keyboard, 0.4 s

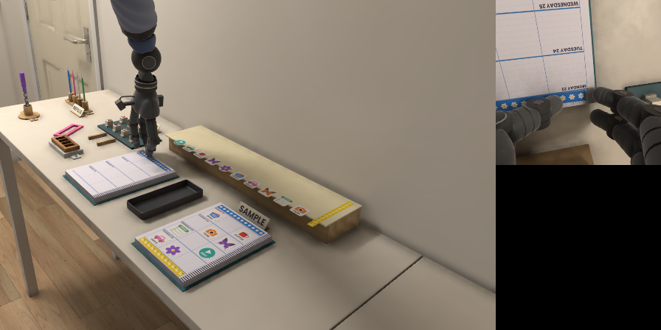R -271 542 1189, -8 99 9, -53 -11 84, 34, tips 0 -31 176, 15 27 178, -15 26 178. Camera 530, 2 44 90, 100 -5 0

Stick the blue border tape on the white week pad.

> w1 x1 thumb 0 4 0 index 0 -4 0 middle 0 -4 0
